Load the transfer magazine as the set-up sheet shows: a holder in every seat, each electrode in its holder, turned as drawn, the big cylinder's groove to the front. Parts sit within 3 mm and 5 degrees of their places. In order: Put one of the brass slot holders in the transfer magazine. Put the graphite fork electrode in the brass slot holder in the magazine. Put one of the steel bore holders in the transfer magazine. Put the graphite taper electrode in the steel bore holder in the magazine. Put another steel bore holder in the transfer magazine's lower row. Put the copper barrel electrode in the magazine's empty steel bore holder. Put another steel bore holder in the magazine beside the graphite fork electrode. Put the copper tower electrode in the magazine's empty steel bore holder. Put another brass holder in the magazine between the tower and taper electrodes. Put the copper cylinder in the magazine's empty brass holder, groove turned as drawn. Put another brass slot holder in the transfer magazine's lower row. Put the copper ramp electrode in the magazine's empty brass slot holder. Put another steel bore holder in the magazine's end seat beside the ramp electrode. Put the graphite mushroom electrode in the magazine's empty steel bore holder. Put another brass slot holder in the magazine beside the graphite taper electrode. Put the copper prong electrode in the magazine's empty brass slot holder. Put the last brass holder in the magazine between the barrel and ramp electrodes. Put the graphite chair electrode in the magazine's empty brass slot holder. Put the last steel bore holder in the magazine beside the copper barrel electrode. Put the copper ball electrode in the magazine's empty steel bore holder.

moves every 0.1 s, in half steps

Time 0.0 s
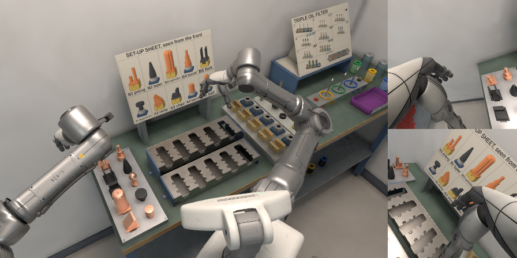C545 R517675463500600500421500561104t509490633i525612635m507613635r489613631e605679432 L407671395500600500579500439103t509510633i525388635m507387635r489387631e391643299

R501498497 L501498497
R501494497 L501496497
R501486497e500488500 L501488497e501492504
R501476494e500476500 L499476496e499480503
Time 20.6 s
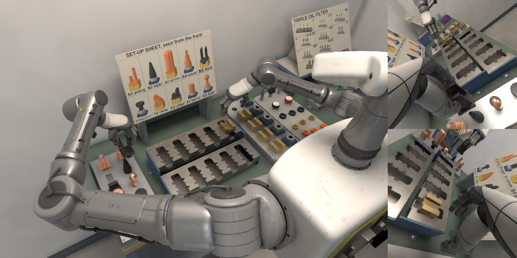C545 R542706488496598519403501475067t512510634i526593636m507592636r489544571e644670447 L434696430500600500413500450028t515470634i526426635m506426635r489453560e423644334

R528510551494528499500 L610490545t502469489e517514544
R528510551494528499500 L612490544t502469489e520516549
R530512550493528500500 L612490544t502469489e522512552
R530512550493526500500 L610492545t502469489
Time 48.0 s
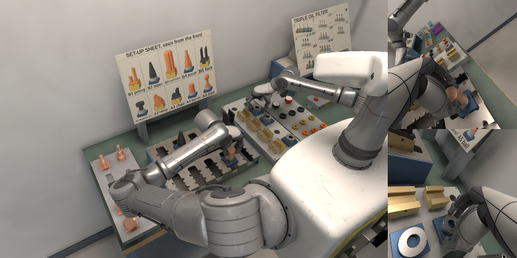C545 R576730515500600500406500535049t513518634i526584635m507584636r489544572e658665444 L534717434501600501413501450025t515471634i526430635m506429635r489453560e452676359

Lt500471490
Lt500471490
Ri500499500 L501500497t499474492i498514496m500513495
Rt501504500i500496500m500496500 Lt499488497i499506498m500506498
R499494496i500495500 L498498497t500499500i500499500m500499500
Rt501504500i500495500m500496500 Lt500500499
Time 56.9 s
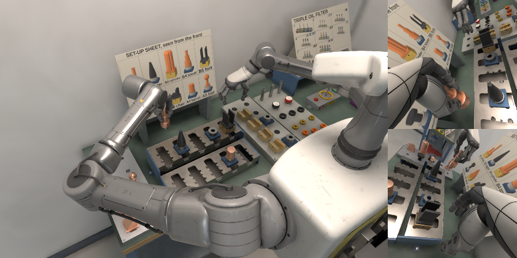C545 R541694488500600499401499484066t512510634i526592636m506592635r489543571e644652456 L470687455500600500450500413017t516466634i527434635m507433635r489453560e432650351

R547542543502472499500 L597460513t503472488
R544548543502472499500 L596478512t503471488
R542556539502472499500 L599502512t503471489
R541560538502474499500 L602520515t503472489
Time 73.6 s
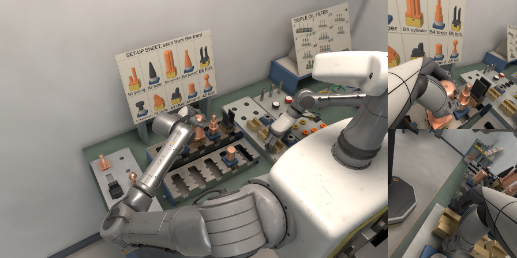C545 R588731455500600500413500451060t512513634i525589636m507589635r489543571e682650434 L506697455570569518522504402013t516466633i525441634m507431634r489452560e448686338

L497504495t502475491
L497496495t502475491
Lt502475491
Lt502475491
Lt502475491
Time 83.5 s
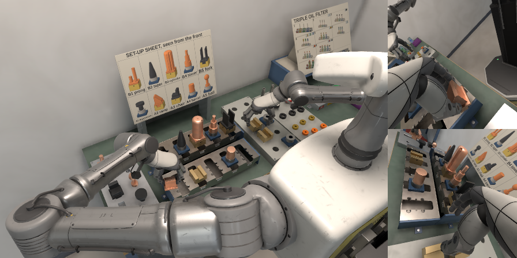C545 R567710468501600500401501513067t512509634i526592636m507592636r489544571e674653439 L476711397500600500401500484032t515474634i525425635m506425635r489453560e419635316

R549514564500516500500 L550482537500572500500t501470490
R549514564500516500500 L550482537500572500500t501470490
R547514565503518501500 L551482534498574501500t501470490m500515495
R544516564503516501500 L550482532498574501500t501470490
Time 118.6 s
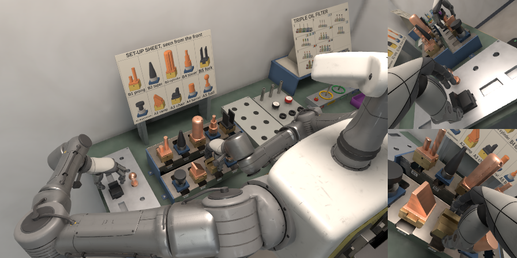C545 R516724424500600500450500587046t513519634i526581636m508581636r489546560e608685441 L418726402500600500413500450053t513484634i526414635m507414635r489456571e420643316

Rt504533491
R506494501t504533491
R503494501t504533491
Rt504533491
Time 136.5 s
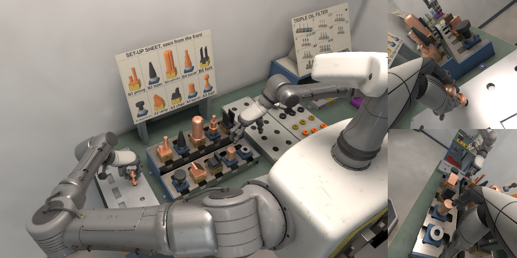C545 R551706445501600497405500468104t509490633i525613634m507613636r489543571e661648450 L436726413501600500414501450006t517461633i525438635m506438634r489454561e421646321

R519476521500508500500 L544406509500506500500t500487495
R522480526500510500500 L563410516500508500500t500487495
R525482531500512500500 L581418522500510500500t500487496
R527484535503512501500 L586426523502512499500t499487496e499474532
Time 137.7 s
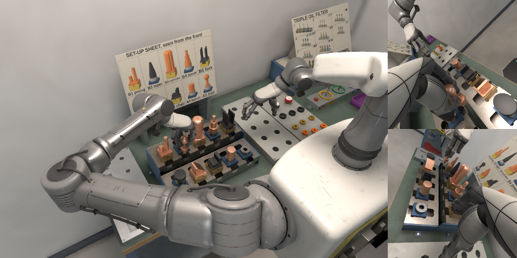C545 R566697466500600498400500495104t509490633i525612635m507613636r489543571e675634445 L490696428502600501404502473006t517461633i525438635m506439634r489454560e425638345

R528488536502514499500 L610490526503514498500t498487496e540514579
R528490536500514500500 L608490527503514498500t498487496e544514579
R528490536501514502500 L608488527503514498500t498487496e551512582
R528492536503516501500 L608488527502516499500t498487495e555510581
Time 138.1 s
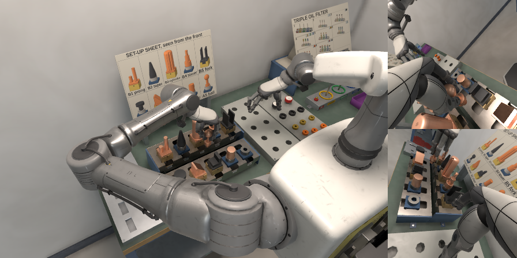C545 R572695475499600499400499505104t509490633i525612635m507613636r489543571e678630443 L512694434503600502401503483006t517461633i525438635m506439634r489454560e434641361

R527494535502514499500 L610492526501516497500t498488495e562512581
R523496532502514499500 L610496526501514497500t498488496e567512578
R520500527502512499500 L606510524503514498500t498487496e573518572
R518504524502510499500 L601524523503514498500t498487496e576522565
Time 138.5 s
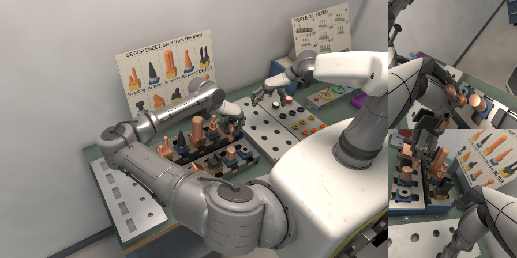C545 R577695482500600499401500514104t509490633i525612635m507613636r489543571e680628441 L535695440504600501400504494006t517461633i525439635m506439634r489454560e448643377

R514508517 L587542520503512498500t498486495m500507497
R510512512501504502500 L570558516502508499500t498487495
R506514506 L541560509t497487496
R503512501 L517550501t497487496
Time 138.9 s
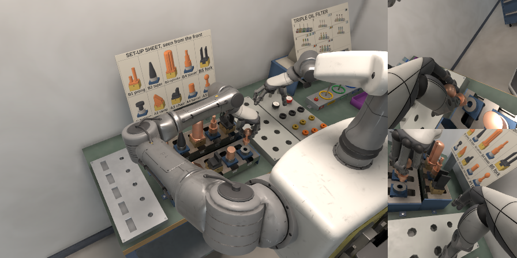C545 R580698486499600499402499518104t509490633i525612635m507613636r489543571e680629441 L550706444504600501400504501006t517461633i525439635m506439634r489454560e460650385

L501528497t497487496
L497510495t497487496m500506497
Lt497488496
Lt497488496
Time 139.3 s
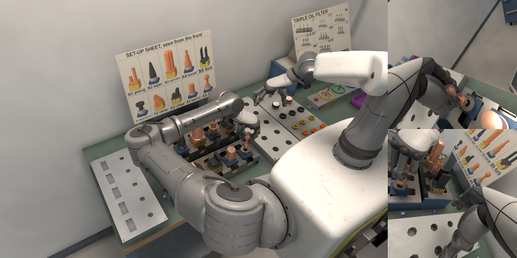C545 R580699486499600500402499518104t509490633i525612635m507613636r489543571e680629441 L550710444505600502400505500006t517461633i525439635m507439634r489454560e461652385

Lt497489496i499507498
R499498498 Lt497489496
L498496497t496489497
L495496496t496489497m500505498
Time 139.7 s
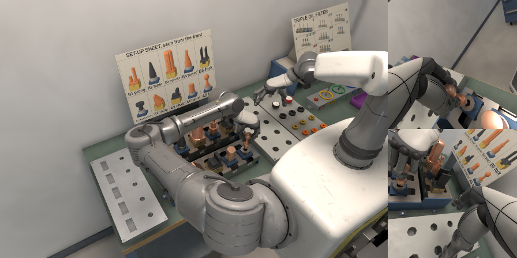C545 R580699486499600500402499518104t509490633i525612635m507613636r489543571e680629441 L550710444505600502400505500006t517462633i526439635m507439634r489454560e461652385

Lt496489497
Lt496490497i499506498
L499496496t496491497i499505498
Lt496492497m500504498
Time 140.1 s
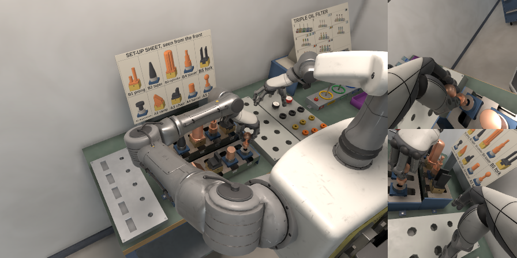C545 R580699486499600500402499518104t509490633i525612635m507613636r489543571e680629441 L550710444505600502400505500007t517462634i526439635m507439635r489454560e461652385

L499496496t496493497
L501498494t496492498
L503504493t496491497m499505497
L501518494t496489496i498506498
L501528497t496489496
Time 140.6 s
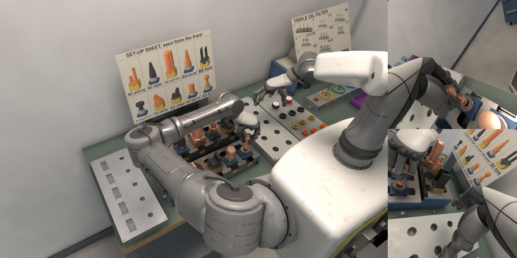C545 R580699486499600500402499518104t509490633i525612635m507613636r489543571e680629441 L550711444505600502400505500006t517462633i526439635m506439634r489454560e461654384

L501528497t496488496i499507498m500506497
L499518496t497486496i499508497m500507497
L499508496t497486496
Lt496487496
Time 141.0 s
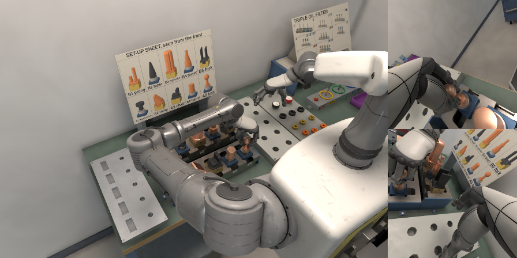C545 R580699486499600500402499518104t509490633i525612635m507613636r489543571e680629441 L550716444505600502400505500006t517461634i526440635m507439634r489454560e462656384

Lt496488496i498506498m500506497
Lt496489496
Lt497493498i499504499m500504499
Lt499498500i500501500m500501500
Lt500501500i501500500m499500500
Lm500499500
Li500499499
Lt500501500i499498500m500498500
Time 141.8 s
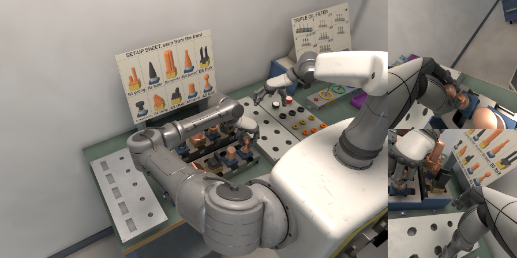C545 R580699486499600500402499518104t509490633i525612635m507613636r489543571e680629441 L550716444505600502400505500009t516464634i527438635m507438635r489454560e462656384

Lt499503500i500496500m500496500
Lt499508500i500491500m500490500r500502504
Lt498510500i500488500m500488500r500501506
Lt498511500i499487500m500488500r500501506
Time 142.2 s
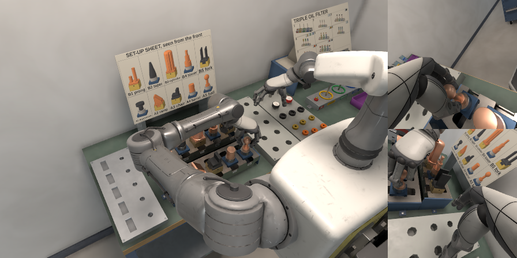C545 R580699486499600500402499518104t509490633i525612635m507613636r489543571e680629441 L550716444505600502400505500030t515473634i526427635m507426635r489455565e462656384

Lt498511500i499488500m500489500r500501506
Lt498511500i500489500m500490500r500501505
L499492498t498511500i500489501m500489501
L499474498t498511500i500489501m500489501
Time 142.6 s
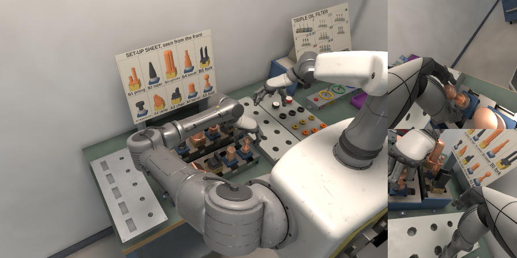C545 R580699486499600500402499518104t509490633i525612635m507613636r489543571e680629441 L550715444505600502400505500058t512487634i526412636m507412635r489456570e462656384

L499454496t498511500i500490500m500489500
L499432496t498511500i500490500m500490500r500501501
L493422493498500501500t498511500i500490500m500490500e486450511
L474428486498494501500t498511500i500489500m500490500
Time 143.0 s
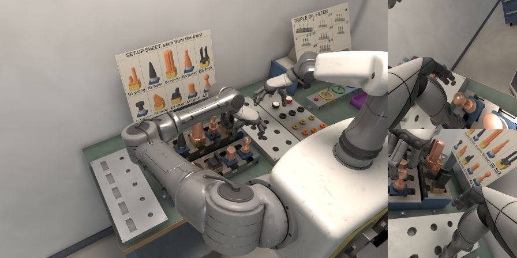C545 R580699486499600500402499518104t509490633i525612635m507613636r489543571e680629441 L550702443504600502400504500087t510501634i526398636m507398636r489457571e460649385

L451442477498488501500t498510499i500491500m500489500
L425458465500480500500t499507499i500492500m500491500
L407470456498472501500
L397478452498468501500
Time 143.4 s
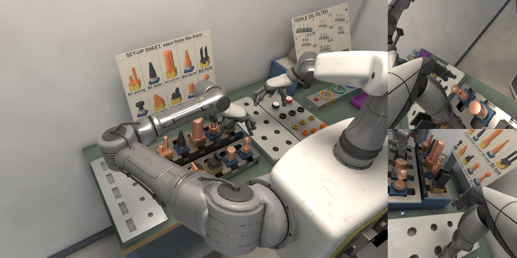C545 R580699486499600500402499518104t509490633i525612635m507613636r489543571e680629441 L534694436503600502401503484103t509510633i526389635m507388636r489457572e446644375

L397480452498468501500
L400484453498468501500
L400484453498468501500
L398482454498466501500i500498499
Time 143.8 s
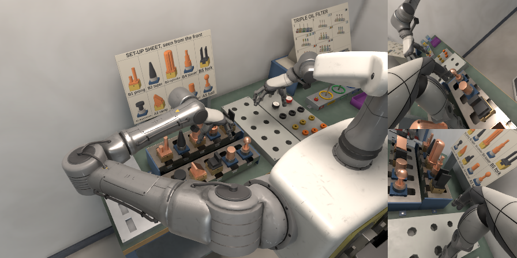C545 R580699486499600500402499518104t509490633i525612635m507613636r489543571e680629441 L513690427502600503408503461103t509510633i526390636m507388636r489457572e431641356

L397482452497468502500
L397482452497468502500e456464402
L397484452498468501500i500496499
L398484454498468501500
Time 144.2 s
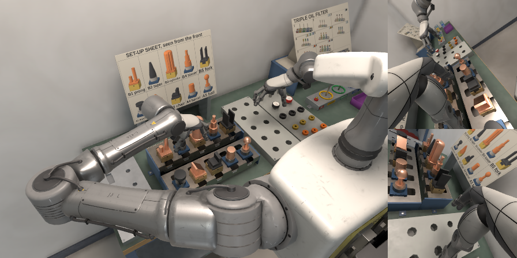C545 R580699486499600500402499518104t509490633i525612635m507613636r489543571e680629441 L492687418501600502419502441103t509510633i525390636m507388636r489457572e421634334

L398482454498468501500
L398482454497468502500
L398484454497466499500
L398484454497468499500
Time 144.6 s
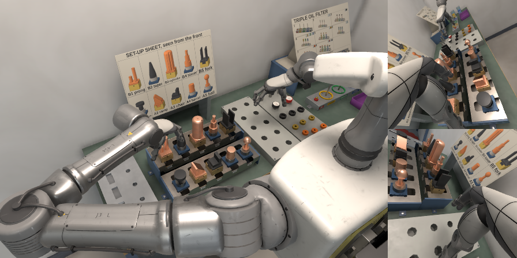C545 R580699486499600500402499518104t509490633i525612635m507613636r489543571e680629441 L471684409501600501436501423103t509510633i526388635m507388636r489457572e418626313

L400486453498468501500
L407492456498470501500
L420504461498476501500
L442518473498486501500e504482466
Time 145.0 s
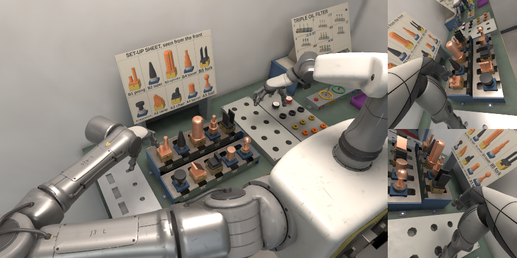C545 R580699485499600500402499518104t509490633i525612635m507613636r489543571e680629441 L453683400501600500451500413103t509510633i526388635m507388636r489457572e419618296

L467524486498494501500
L487516494
hold
hold
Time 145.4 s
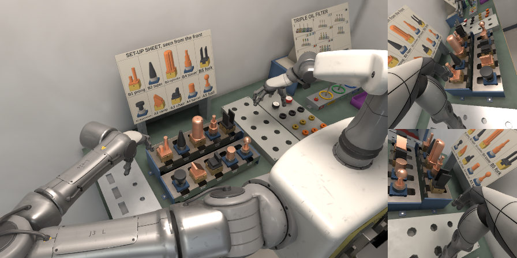C545 R580699486499600500402499518104t509490633i525612635m507613636r489543571e680629441 L450686400501600499452500412103t509510633i526388635m507388636r489457572e419617294

hold
hold
hold
L502500499
hold
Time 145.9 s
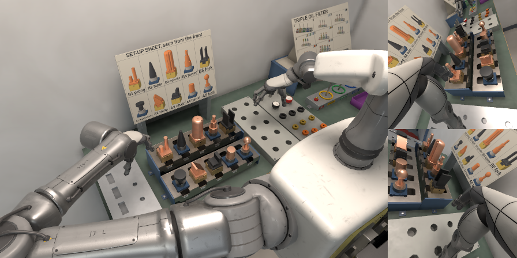C545 R580699486499600500402499518104t509490633i525612635m507613636r489543571e680629441 L450686399500600499452499412103t509510633i526388635m507388636r489457572e419617294

hold
hold
hold
hold
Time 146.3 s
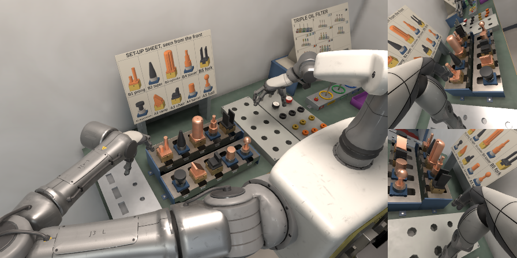C545 R580699486499600500402499518104t509490633i525612635m507613636r489543571e680629441 L450686400500600499452499412103t509510633i526388635m507388636r489457572e419617294

hold
hold
hold
hold
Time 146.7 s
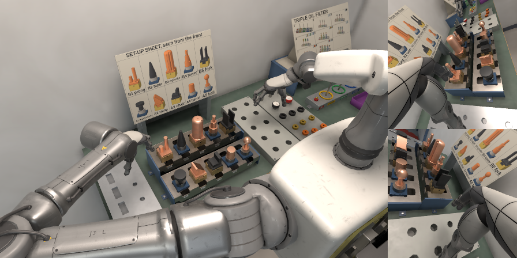C545 R580699486499600500402499518104t509490633i525612635m507613636r489543571e680629441 L450686400500600499452499412103t509510633i526388635m507388636r489457572e419617294

done
